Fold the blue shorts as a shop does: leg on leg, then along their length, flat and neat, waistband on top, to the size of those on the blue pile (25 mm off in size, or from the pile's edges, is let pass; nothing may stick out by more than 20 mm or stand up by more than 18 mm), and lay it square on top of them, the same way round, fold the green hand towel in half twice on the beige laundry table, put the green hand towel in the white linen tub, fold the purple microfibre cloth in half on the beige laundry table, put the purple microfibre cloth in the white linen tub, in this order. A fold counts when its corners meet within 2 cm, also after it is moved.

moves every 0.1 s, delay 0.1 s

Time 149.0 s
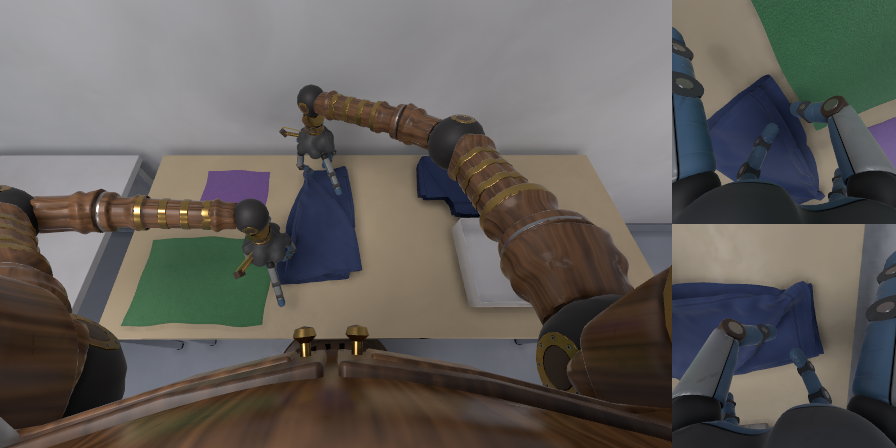C562 R484698414500600499587500549035t500472679i645500658m500527679r354500657e563602349 L453705326500600500402500479032t500526679i644500660m500474679r354500658e356600308

R485509496501513501500 L513506492500508500500
R486508495500512501500e482503498 L512505492500508500500
R489507495500511500500 L511505493500507500500
R490507496501509500500 L510504493500506500500
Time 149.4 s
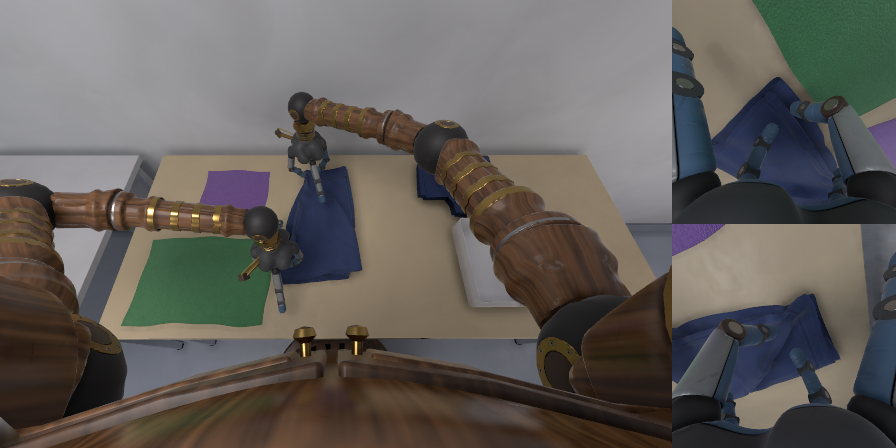C562 R477702413500600499595500530035t500472679i646500657m500527679r354500657e556605348 L458708323500600500400500491032t500526679i644500660m500474679r354500658e360602312

R492507497501508500500 L508503494500505500500
R494504497500507500500 L507502496500504500500
R496502498500504500500 L505502497500503500500
hold
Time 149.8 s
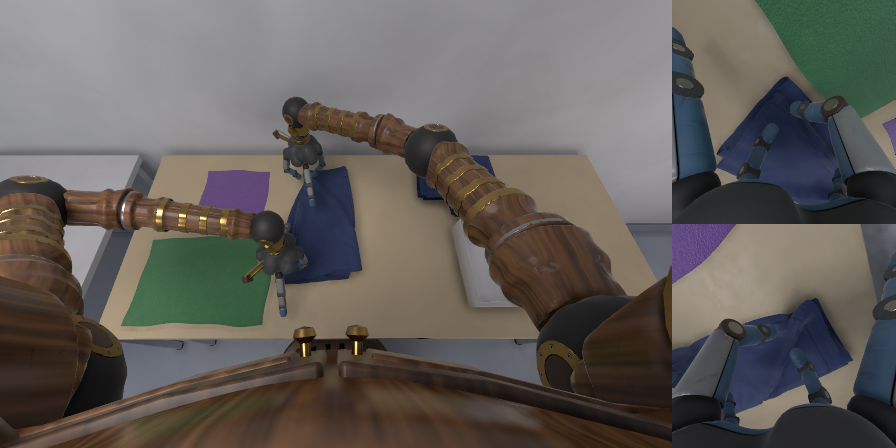C562 R474705412500600499598500519035t500472679i646500657m500527679r354500657e551606348 L461709321500600500400500499032t500526679i644500660m500474679r354500658e364603315

hold
hold
hold
L501501499
L500504499
